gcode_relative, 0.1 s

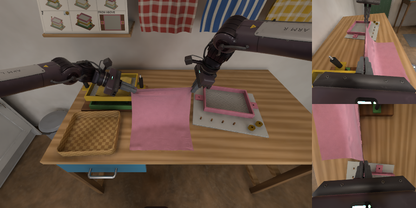R 610 -172 181, 17 21 -96, 98 0 17, 2. L 608 101 181, 10 -85 -52, -99 -1 -17, 2. Base. Head 0 47. Camera 137 0 594, 68 0 -73, 0 -100 0

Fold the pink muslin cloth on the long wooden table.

T1 G91 G1 X-1.8 Y-0.2 Z-0.9 A0.0 B0.0 C0.0 S0.0
T2 G91 G1 X-1.9 Y0.2 Z-0.9 A0.4 B-0.2 C0.0 S0.0
